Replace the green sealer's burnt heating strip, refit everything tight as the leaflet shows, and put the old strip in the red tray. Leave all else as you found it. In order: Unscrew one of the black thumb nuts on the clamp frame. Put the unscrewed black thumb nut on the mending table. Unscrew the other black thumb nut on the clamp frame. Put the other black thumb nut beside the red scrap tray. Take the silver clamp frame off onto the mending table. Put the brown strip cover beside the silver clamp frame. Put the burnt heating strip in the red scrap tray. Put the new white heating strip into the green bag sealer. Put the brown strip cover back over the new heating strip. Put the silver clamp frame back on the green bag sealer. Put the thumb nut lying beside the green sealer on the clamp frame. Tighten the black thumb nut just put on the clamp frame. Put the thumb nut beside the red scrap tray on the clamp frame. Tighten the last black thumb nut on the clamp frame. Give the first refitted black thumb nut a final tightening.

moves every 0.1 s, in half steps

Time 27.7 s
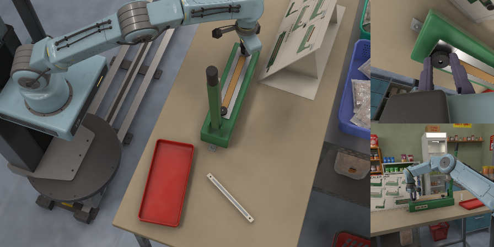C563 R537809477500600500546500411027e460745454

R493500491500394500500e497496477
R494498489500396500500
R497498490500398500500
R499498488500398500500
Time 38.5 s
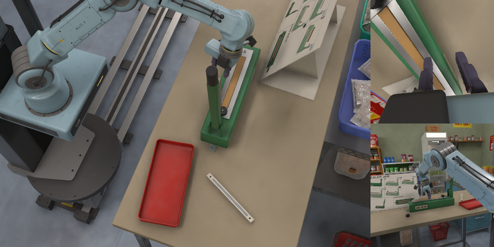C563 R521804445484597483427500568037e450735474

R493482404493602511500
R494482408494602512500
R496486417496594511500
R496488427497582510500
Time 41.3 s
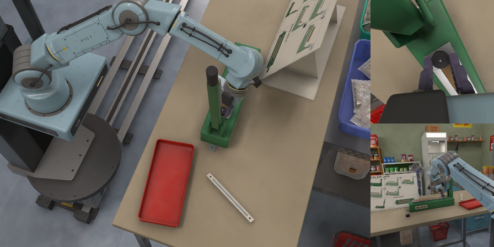C563 R521808416481594472418500557026e458743459

R506500508498384501500
R505500509498384501500
R501500512498384501500
R499500511498384501500
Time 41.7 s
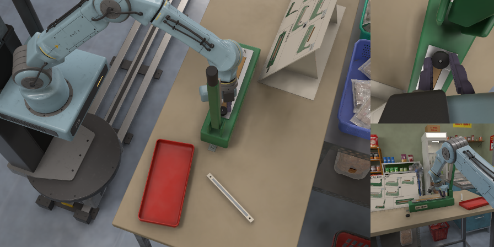C563 R522808418506594466401500484026e448729459

R496500511498386501500
R495500509498396501505
R498498507500432500500
R502498506500476500511
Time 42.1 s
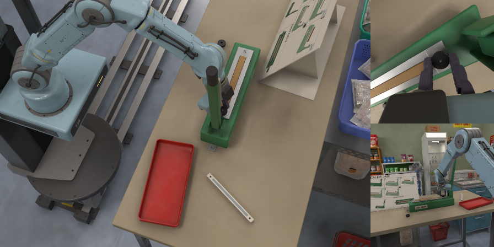C563 R521808421527594479438500422028e439720448

R508498501500530500500
R511500494501578502500e534530547
R509502488501604502500e548546551
R505502481500614500500e553556545
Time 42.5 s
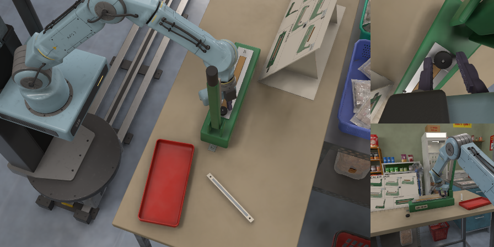C563 R523808419510594468405500470037e445725456

R501500482500618500500e555564531
R499500483500616500500
R494502482500614500500
R489502483500614500500
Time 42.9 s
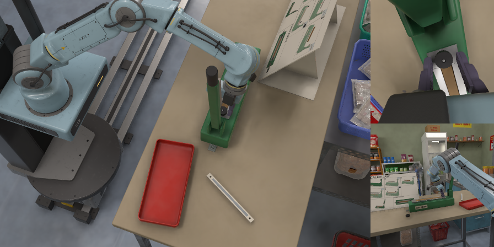C563 R522808415481594471417501556037e456740460

R486502485501616502500
R484502490501616502500
R481502495500618500500
R481500502502614499493
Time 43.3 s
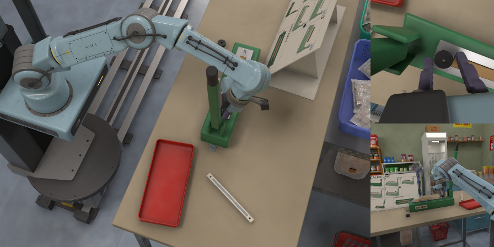C563 R519808414466594496492501600037e463751453

R487498505502584499500
R497500505501536502485
R502502503501478502500
R509502498500422500500
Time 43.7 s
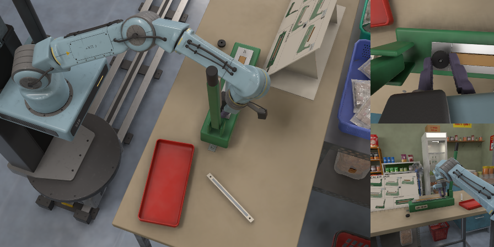C563 R518808415466594501502500600027e463752451

R512502499499390498500
R511502501500382500494
R511502504500382500500
R511500507498382501500
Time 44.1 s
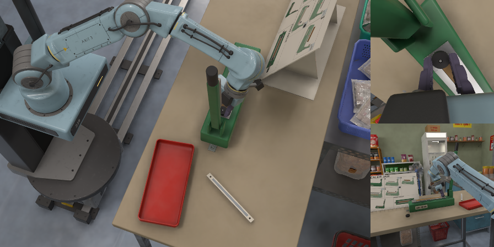C563 R521808416479594474424500565026e459744458

R507500509498382501500
R506500511498382501500
R503500510498382501500
R500500513498384501500
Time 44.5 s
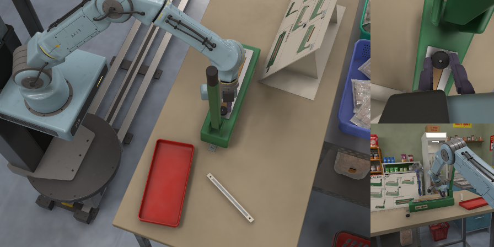C563 R522808418507594466402501482026e449730460

R497500512498384501500
R495500509498390501500
R495498509498412501500
R499498508500456500500
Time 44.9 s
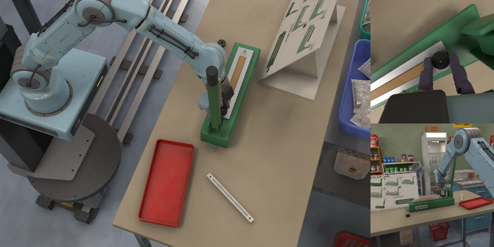C563 R521808421527594479437500422026e439720449

R507498505500508500511
R512500499501560502500
R512500493501596502500
R508502484500612500500
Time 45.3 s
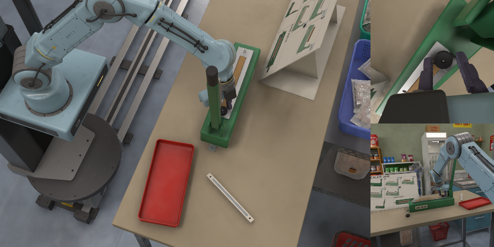C563 R523808420513594469407500462037e444724456

R504500482500616500500
R498500481500616500500e553564512
R495500481500616500500
R491500482500614500500
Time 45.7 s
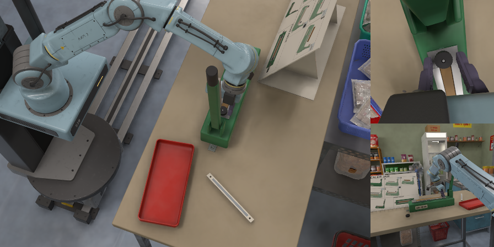C563 R523808416484594470412501548037e455738460

R489502486501614502500
R484502490501616502500
R482502494500616500500
R482502499500616500500
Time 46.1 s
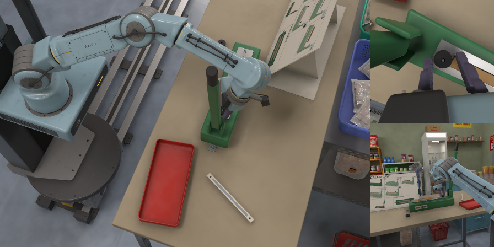C563 R519808414467594493482501598037e463750454

R484502502502602499493
R492500503502556499500
R498498504501502502486
R507500502500442500500
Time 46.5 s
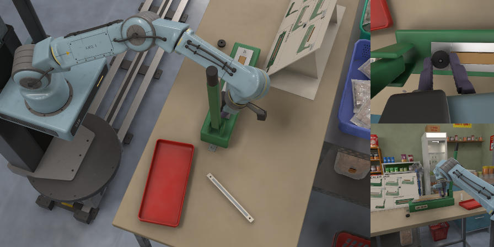C563 R518808415466594503509500600027e463752451

R510502500500400500500
R511502501500384500500
R511502504500382500494
R511502507498382501500
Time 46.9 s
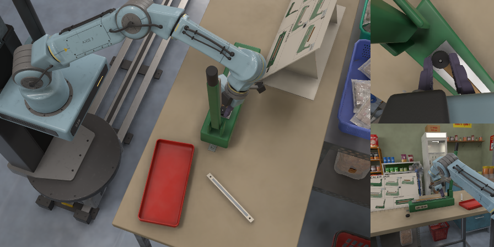C563 R521808416474594479439500579026e460745458

R509502508498380501500
R506502511498382501500
R504500512500382500500
R501500512500382503500
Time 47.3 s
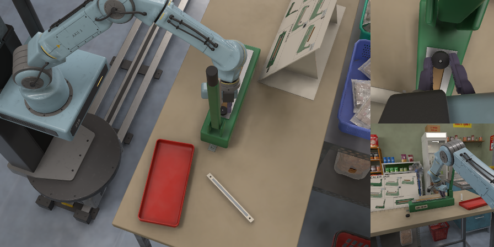C563 R522808418500594466400501502026e450731461

R497500512498384501500
R496500511498388501500
R495500509498400501500
R495498507500438500500
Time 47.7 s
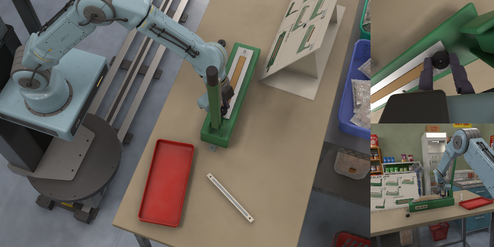C563 R521808420527594478436500423026e440720450

hold
R500498500500496500500
hold
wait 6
R502496503500500500511
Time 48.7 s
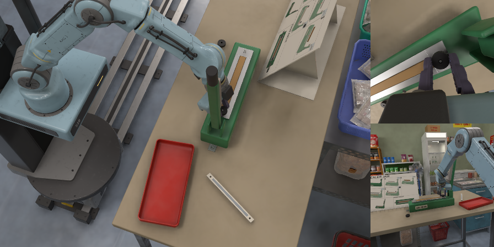C563 R521808421527594479439500421026e438719448

R507496505500508500500
R508498501501546502500
R509502493501584502500
R509504488498604501500
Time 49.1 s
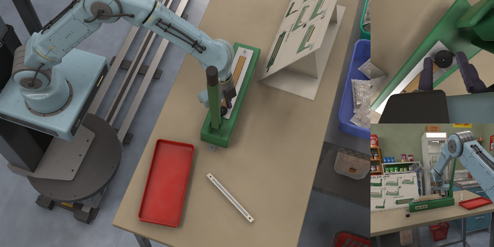C563 R523808420516594470411500454037e443723455

R504502482498614501500
R501502482500618500500
R497500480500618500500
R492502483500614500500
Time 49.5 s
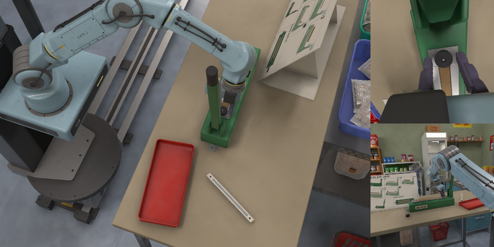C563 R523808416486594468409500540037e455737461

R489502483500616500500
R485502487501616502500
R483502488503616500500
R482502496502616499500
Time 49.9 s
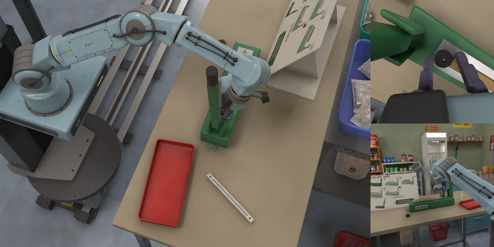C563 R520808414467594491474500596037e463750455

R481500502500614500493
R488500504501574502500
R495502504501526502485
R504502505500466500500
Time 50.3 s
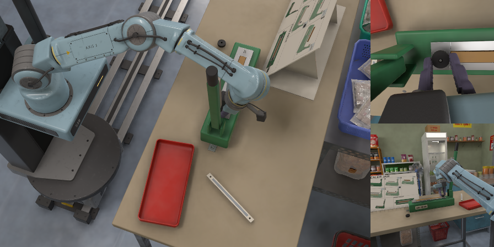C563 R518808415466594505515500599027e464752451

R510502500499412498500
R513502500500388500500
R512502503500384500495
R512502506500380500500
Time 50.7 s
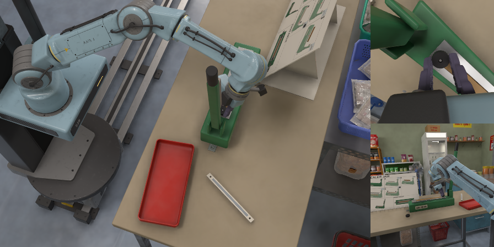C563 R521808416474594478437501577027e461747458

R509500508498380501500
R507500509498382501500e453432511
R504500512498382501500
R503500513500382503500
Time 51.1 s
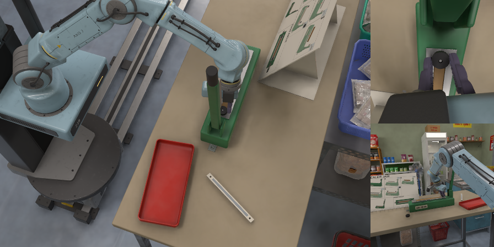C563 R522808418501594466400501500027e451733461

R500498513500382503500
R497498512500386500500
R494498512500392500500
R497498510498420501500
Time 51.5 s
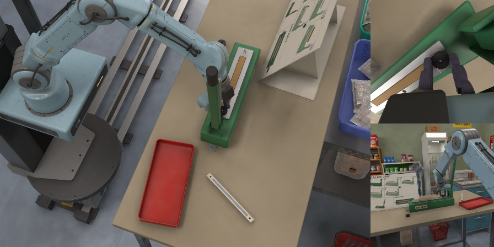C563 R522808420524594475427500432026e440721451

R502498509498464501511
R508498504500520500500
R512498499500570500500
R510500490501600502500
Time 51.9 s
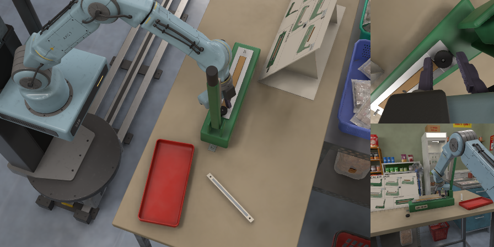C563 R523808421518594471416500446038e442722453

R508500484500614500500
R502500480500618500500
R498502481500614500500
R495502481500616500500
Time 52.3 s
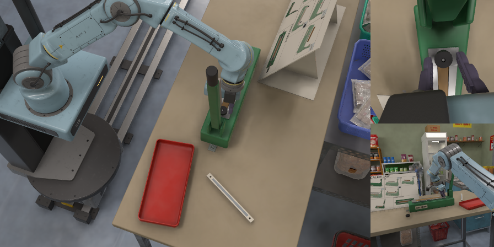C563 R523808417490594468405501532038e453736461

R490502485501616502500
R486502485501614502500
R483502488500616500500
R482502494500616500500
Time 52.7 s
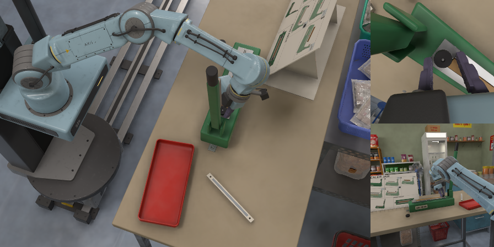C563 R521808414470594484455501589038e462749456

R482500499503616500500
R486500501503594500493
R492500503500548500500
R499500506500490500487
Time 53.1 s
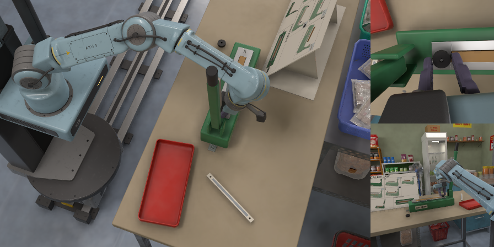C563 R518808415466594505517500599028e464752451

R507500502500432500500
R511500501500394500500
R512500503500382500500
R512500506500380500494
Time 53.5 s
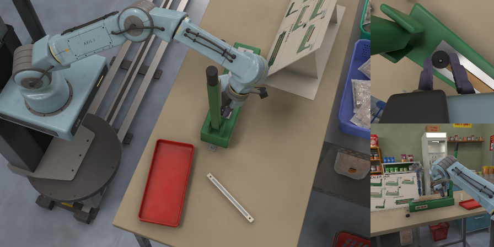C563 R520808415472594480443501582027e461748457

R511500507500382500500
R509500511498384501500
R507500512498380501500
R503500513500382503500
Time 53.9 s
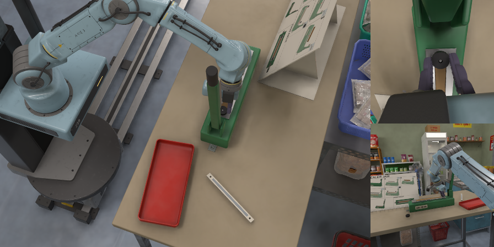C563 R522808418498594466400501508026e452735462

R501498514500384503500
R498498514500386503500
R495498514500386500500
R496498511500406500500
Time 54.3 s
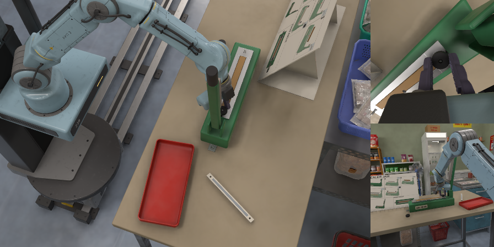C563 R522808420524594475428500431026e441722454

R500498510500448500500
R506498508500496500511
R511498501500550500500
R513498495500590500500e540538555
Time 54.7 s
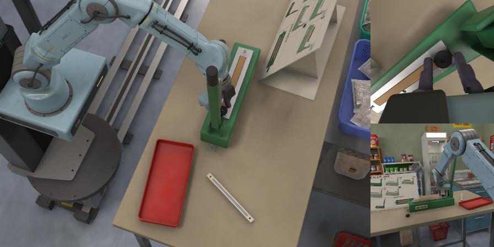C563 R523808421521594473420500440038e441721453

R509502485500610500500e549552550
R504500479500616500500
R499500483500616500500
R496502482500616500500
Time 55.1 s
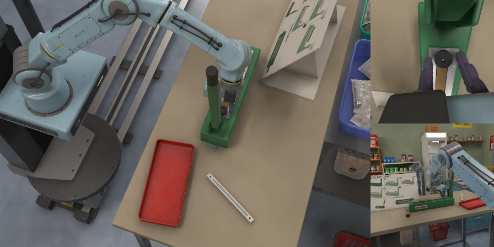C563 R523808417496594466401500512037e452734461

R492502483501616502500
R488502484501616502500
R485500487500616500500
R483502491500616500500
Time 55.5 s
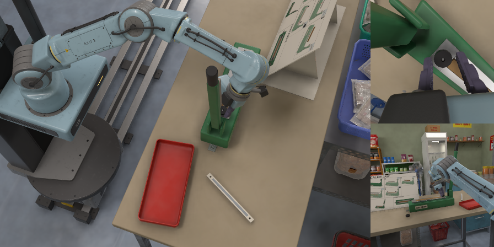C563 R521808414469594485457501590037e462748457

R482502496502614499500
R483500501502608499500
R488500501501568502500
R496502501501522502500
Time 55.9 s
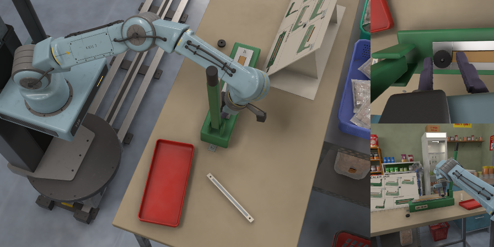C563 R518808415466594506519500598037e464752451

hold
hold
hold
R500500500500500500500
R500500500500500500493
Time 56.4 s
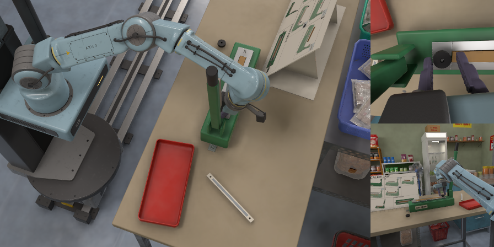C563 R518808415466594506519500598037e464752451

R501502502
R504502502500474500487
R508502501500426500500
R512500499500394500500
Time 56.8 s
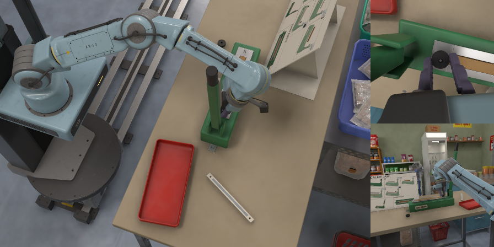C563 R519808415467594494482500598027e463751453

R513500500500384500500
R512500503500384500494
R509500505500384500500
R508500507500384500500
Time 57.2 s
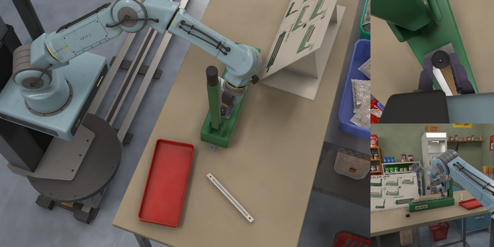C563 R522808417484594470412500548026e458742461

R506500508497386500500
R505498509497384500500
R500498510500384500500
R499498508500386500500
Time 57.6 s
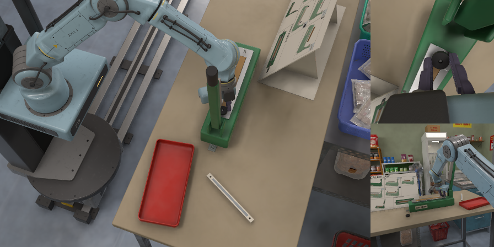C563 R522808419510594467404500472026e446727459

R496498508500392500500
R496498508500410500500
R501498507499452498500
R508498504500504500511
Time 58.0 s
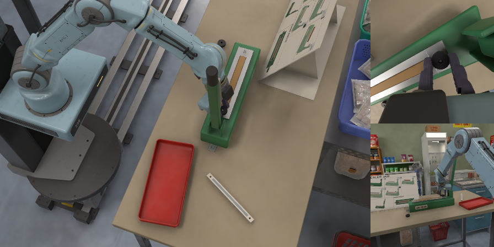C563 R521808421527594479438500422026e439720449

R513498497500558500500
R513500490500594500500
R507500487500610500500
R502500480500616500500
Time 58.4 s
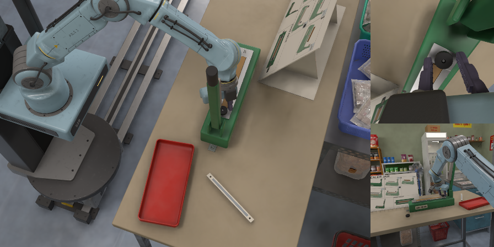C563 R523808419507594467402500481037e447727459

R500500480500618500500
R496502482500616500500
R492502483500616500500
R488502484501616502500
